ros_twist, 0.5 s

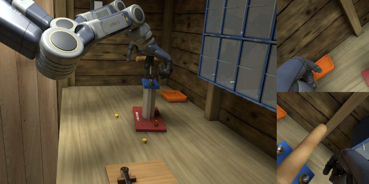R 643 15 179, 0 0 -100, 99 17 0, 11, tips 17 29 106, 18 65 108, 6 44 74, -10 40 66, -21 39 59. L 621 278 213, -1 0 -100, -100 -8 1, 60, tips 15 3 125, 15 -100 125, 6 -43 74, -10 -40 66, -22 -39 59. Base. Camera 429 -817 377, 17 95 -27, 99 -16 5

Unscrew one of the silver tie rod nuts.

right_twist: {linear: {x: -0.021, y: 0.021, z: -0.028}, angular: {x: -0.01, y: 0.00, z: -0.64}}
right_gripper: {position: 0.010}
right_thumb: {thumb_x: 0.000, thumb_y: 0.000, thumb_z: 0.000}
right_index: {index_x: 0.000, index_y: 0.000, index_z: 0.000}
right_middle: {middle_x: 0.000, middle_y: 0.000, middle_z: 0.000}
right_ring: {ring_x: 0.000, ring_y: 0.000, ring_z: 0.000}
right_little: {little_x: 0.000, little_y: 0.000, little_z: 0.000}
left_twist: {linear: {x: 0.000, y: 0.000, z: 0.000}, angular: {x: 0.00, y: 0.00, z: 0.00}}
left_gripper: {position: 0.028}
left_thumb: {thumb_x: 0.003, thumb_y: -0.030, thumb_z: -0.036}
left_index: {index_x: 0.002, index_y: 0.036, index_z: -0.037}
left_middle: {middle_x: 0.000, middle_y: 0.000, middle_z: 0.000}
left_ring: {ring_x: 0.000, ring_y: 0.000, ring_z: 0.000}
left_little: {little_x: 0.000, little_y: 0.000, little_z: 0.000}
cmd_vel: {linear: {x: 0.000, y: 0.000}, angular: {z: 0.000}}
